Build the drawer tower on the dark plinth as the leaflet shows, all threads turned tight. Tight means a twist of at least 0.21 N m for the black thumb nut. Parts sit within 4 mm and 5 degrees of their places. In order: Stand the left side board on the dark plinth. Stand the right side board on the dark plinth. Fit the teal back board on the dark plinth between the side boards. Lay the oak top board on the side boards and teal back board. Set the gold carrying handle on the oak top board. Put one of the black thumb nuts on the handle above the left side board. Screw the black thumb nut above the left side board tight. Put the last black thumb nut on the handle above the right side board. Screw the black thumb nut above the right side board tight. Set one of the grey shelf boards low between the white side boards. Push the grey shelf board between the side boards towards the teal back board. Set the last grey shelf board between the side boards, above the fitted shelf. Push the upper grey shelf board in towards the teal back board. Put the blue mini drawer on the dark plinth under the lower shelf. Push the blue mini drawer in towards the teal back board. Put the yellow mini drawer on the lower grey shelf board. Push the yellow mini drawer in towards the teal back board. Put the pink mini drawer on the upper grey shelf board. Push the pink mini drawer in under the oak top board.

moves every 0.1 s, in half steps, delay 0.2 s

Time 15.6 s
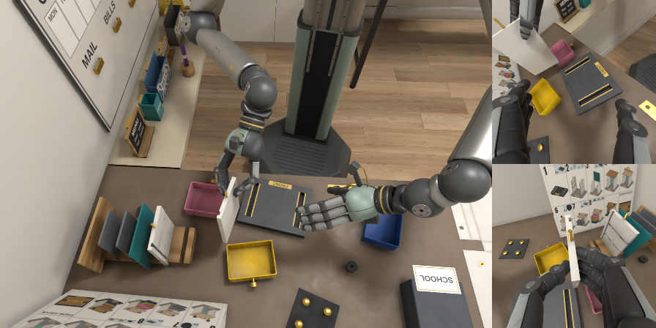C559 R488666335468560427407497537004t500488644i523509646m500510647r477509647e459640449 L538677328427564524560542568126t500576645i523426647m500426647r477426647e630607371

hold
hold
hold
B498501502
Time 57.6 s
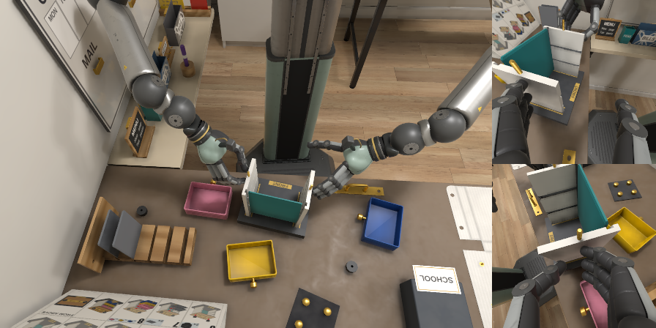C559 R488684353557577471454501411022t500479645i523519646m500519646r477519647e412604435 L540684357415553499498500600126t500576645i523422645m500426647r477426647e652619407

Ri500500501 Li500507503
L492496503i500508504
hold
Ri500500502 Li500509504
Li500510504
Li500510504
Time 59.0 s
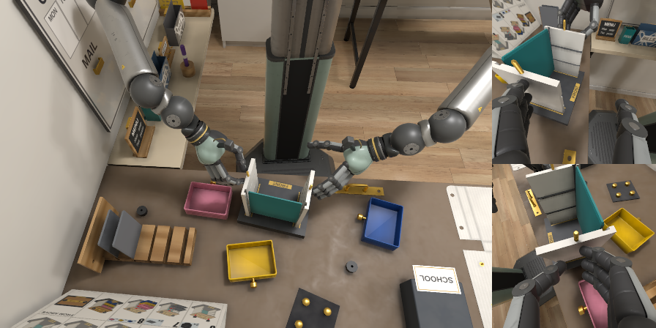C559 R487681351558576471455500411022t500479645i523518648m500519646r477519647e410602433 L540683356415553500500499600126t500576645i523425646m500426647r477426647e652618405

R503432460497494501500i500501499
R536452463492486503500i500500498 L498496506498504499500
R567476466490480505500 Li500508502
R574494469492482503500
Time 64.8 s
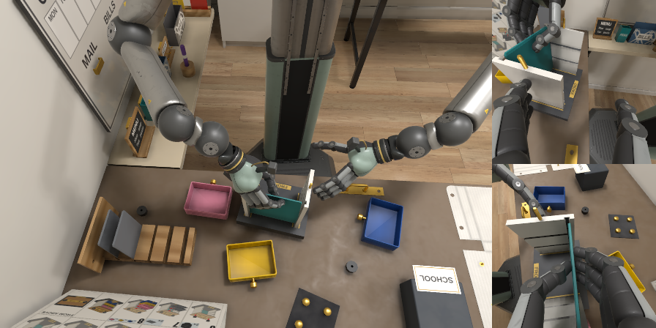C559 R510679331559576474469491405000t500490644i523507646m500507646r477506647e426618412 L543683356415553502502500600126t500576645i523427647m500426647r477426647e654617405

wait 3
Rr500484491
hold
hold
R499494502 L499482497
R499496502 L495464490
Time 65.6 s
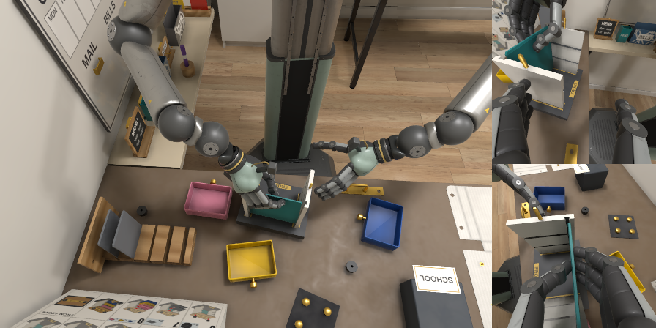C559 R510679331559576474469491405000t500490644i523507646m500507646r477506647e426618412 L543683356415553501501500600126t500576645i523426646m500426647r477426647e654616405

R500498504 L493450484
R500498504 L489446485
R500498504 L479446487
R500498506 L469452492
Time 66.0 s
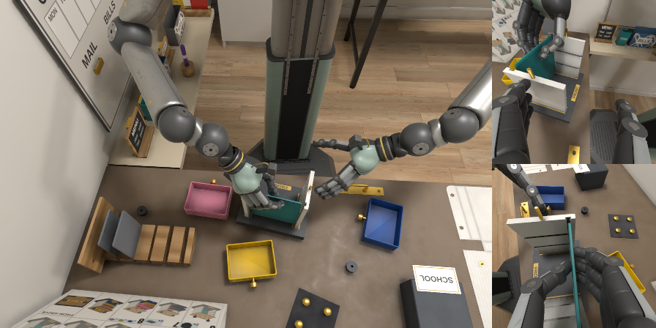C559 R510680331559576474469491405000t500490644i523507646m500507646r477506647e426618412 L542677354415553501501500600126t500576645i523426646m500426647r477426647e655615403

R500498506 L463460496
L462470498
L470488501
L476502506
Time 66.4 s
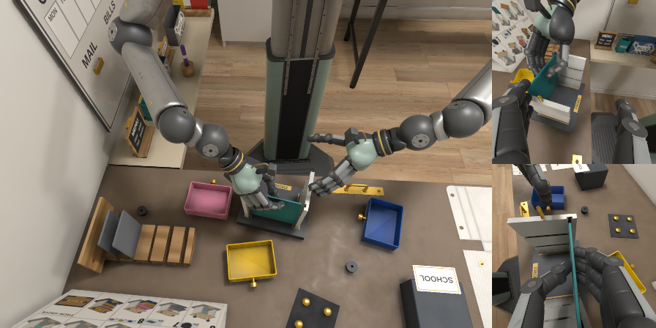C559 R510680331559576473469491405000t500490644i523507646m500507646r477506647e426618412 L535666351415553501501500600126t500576645i523426646m500426647r477426647e652615398

L487508506
L496508505
L500508504
L501508503
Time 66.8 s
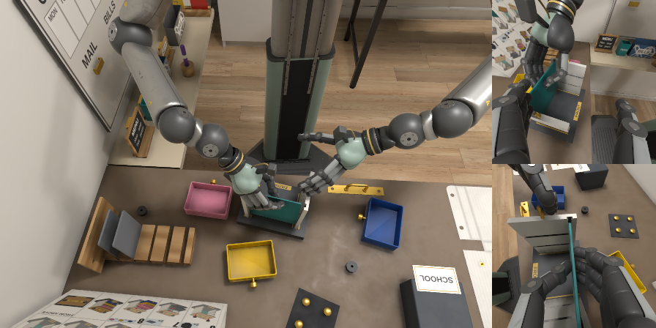C559 R510680331559576474469491405000t500490644i523507646m500507646r477506647e426618412 L530667351415553501501500600126t500576645i523426646m500426647r477426647e649617398

L501508503
L501506503
L501504503
Rt500521489i500490496r500483491
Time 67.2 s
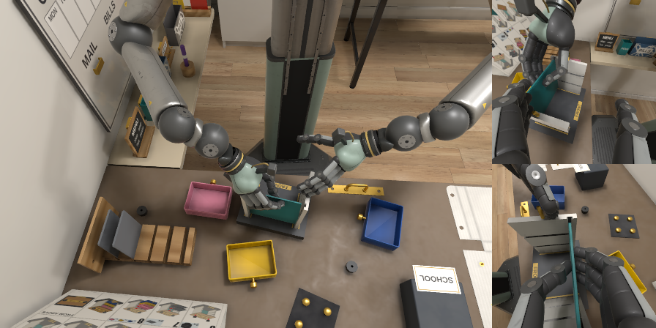C559 R510680331559576474469491405000t500490644i523507646m500507646r477506646e426618412 L530669352415553501501500600126t500576645i523426646m500426647r477426647e649618398

hold
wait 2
L501502503
L501506503
L503508503
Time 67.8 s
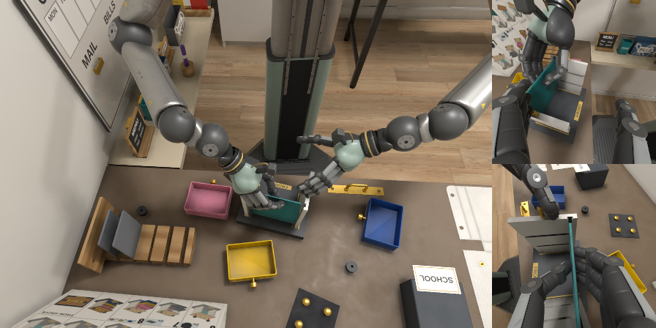C559 R510680331559576474469491405000t500490644i523508646m500507646r477506646e426618412 L530669352415553501501501600126t500576645i523426646m500426647r477426647e649618398

L506508502
L506508500503500499500
L506508500
R501496503 L508508501
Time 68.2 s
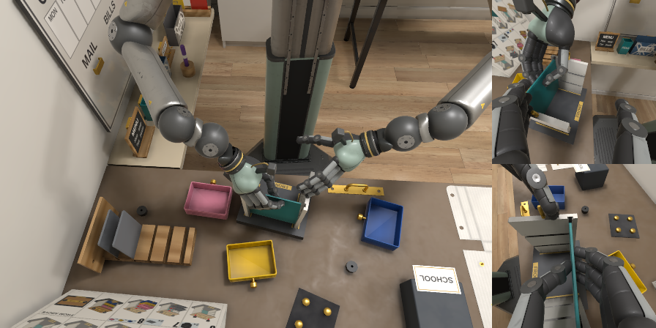C559 R510680331559576474469491405000t500490644i523508646m500507646r477506646e426618412 L530669352415552501502502600126t500576645i523426646m500426647r477426646e649618398

R499494502 L508508501
R500492500 L508508501
R500490500
R500486500
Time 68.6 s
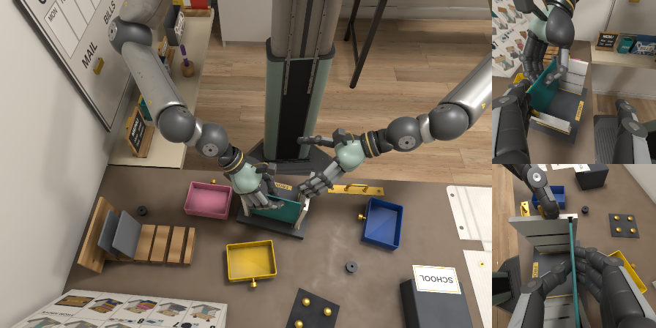C559 R510680331559576474469491405000t500490644i523508646m500507646r477506646e426618412 L531669351415552500502503600126t500576645i523426646m500426647r477426647e649618399

R498482499
R500480500
R500478500
R500482500
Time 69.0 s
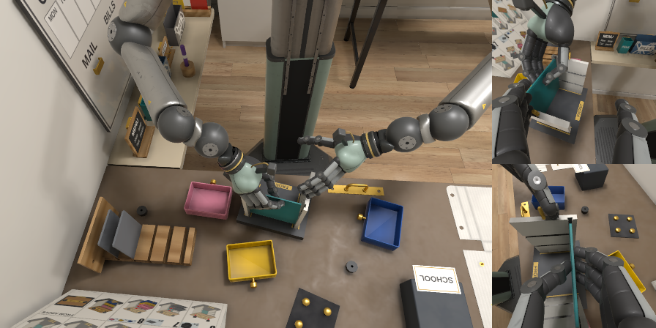C559 R510679331559576474469491405000t500489644i523507646m500507646r477505646e426618412 L531669351415552501502503600126t500576645i523426646m500426647r477426647e649618399

R499486502
R501488503
hold
Ri500496498r500483490
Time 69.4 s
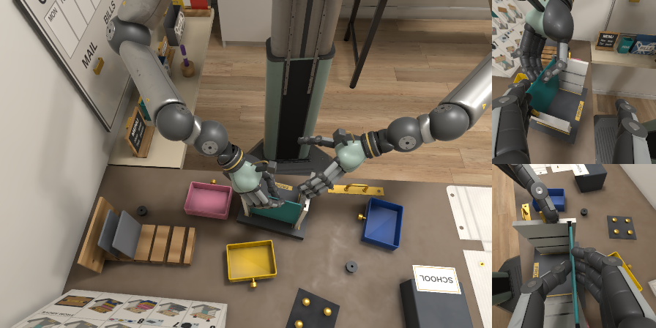C559 R510677331559576474469491405000t500490644i523504645m500507646r477505646e426617411 L531669351415552500502503600126t500576645i523426646m500426647r477426646e649617399

Lr500501501
hold
hold
L506506502
Lr500502500
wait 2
R501498503500500500500
